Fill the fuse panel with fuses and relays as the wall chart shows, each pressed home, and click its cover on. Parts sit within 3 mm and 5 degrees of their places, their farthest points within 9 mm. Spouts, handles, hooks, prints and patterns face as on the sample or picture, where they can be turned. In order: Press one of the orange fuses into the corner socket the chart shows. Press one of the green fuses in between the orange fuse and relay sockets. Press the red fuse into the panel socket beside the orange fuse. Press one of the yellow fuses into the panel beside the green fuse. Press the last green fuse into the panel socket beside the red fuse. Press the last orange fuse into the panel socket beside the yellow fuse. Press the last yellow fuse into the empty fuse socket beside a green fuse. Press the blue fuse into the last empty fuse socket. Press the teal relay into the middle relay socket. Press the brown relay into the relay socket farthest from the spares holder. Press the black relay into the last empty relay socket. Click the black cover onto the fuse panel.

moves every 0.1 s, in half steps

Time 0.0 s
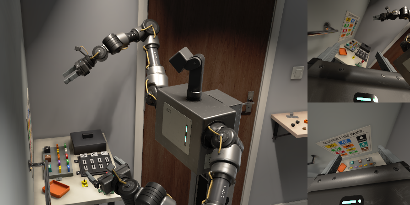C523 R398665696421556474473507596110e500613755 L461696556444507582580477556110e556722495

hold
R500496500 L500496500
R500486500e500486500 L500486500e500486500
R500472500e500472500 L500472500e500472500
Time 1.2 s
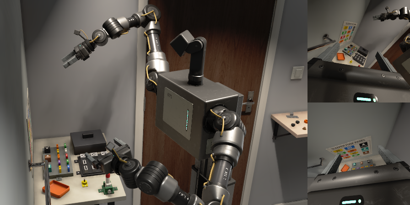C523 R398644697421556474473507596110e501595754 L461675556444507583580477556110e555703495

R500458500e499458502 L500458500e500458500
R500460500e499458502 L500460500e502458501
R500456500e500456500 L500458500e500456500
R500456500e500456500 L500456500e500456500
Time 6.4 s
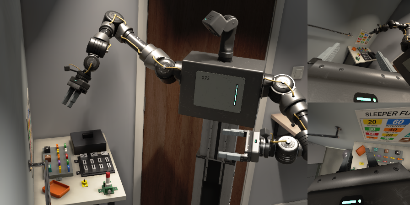C523 R411677641454577456440509580040e455600728 L567660544404507527525477594110e679685558

R474590545510514490500
R473592547510514490500e481520489
R473592547509512492500e482518484
R473594547509512492500
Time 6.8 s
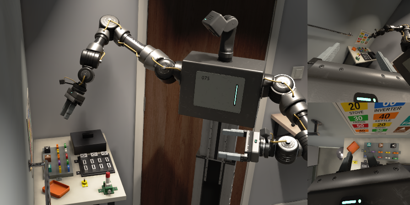C523 R406694649455582465448508585040e450605726 L567660544404507527525477594110e679685558

R474592545510514490500
R473594547510514490500
R471596546509514492500
R471598546509514492500
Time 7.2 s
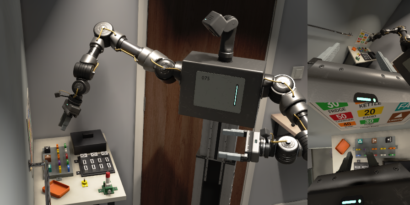C523 R400716660459588475458506590040e445613723 L567660544404507527525477594110e679685558

R474596545508514489500
R474596545508514489500
R474596545509514492500
R475600544509512492500
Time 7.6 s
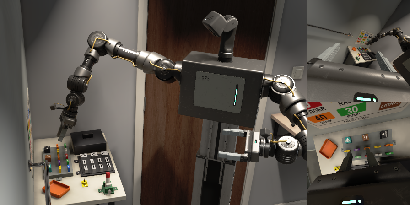C523 R394736669464592484467503594040e439624718 L567660544404507527525477594110e679685558

R477598541509512492500
R482590531508510493500
R487576520505506496500
R494556511
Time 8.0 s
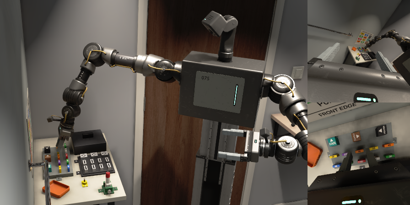C523 R391754675467594491472500596040e435636713 L567660544404507527525477594110e679685558

R499534504
R500516500
R503508500
hold
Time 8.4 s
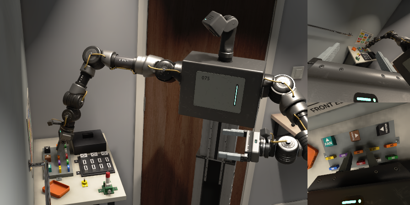C523 R391757675467594491472500596040e435640711 L567660544404507527525477594110e679685558

R500500500
hold
hold
hold
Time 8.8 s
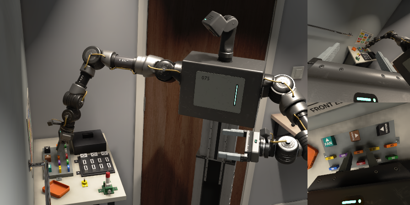C523 R391757675467594491472500596040e435640711 L567660544404507527525477594110e679685558

R498508496
R496520495
R498534496
R500538497
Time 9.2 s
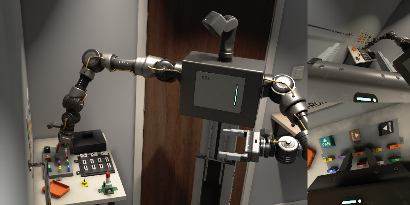C523 R390762674467594491472500596040e434644710 L567660544404507527525477594110e679685558

R500532500
R500522500
hold
hold
